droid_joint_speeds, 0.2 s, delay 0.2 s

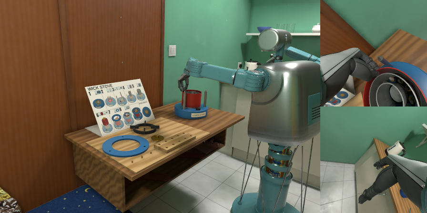R joints 74 98 -39 113 77 -85 44, 424 -521 283, 0 0 -100, 88 -48 0, 96, tips 15 -12 123, 21 106 124, 4 106 125. L joints 108 25 -96 67 75 -73 57, 671 167 171, -15 -6 -99, -97 -19 16, 0, tips 15 -40 123, 24 -50 125, 6 -51 124. Torso joints 242. Base. Camera -561 1283 538, 77 -56 -29, -58 -81 2

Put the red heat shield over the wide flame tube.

[0.00, 0.00, 0.00, 0.00, 0.00, 0.00, 0.00, 0.00, 0.000, 0.000, 0.000, 0.000, 0.000, 0.000, 0.000, 0.000, 0.000, -0.03, -0.01, 0.00, -0.01, -0.02, 0.02, 0.01, 1.00, 0.000, 0.000, 0.000, 0.000, 0.000, 0.000, 0.000, 0.000, 0.000, 0.000, 0.000, 0.000, 0.00]
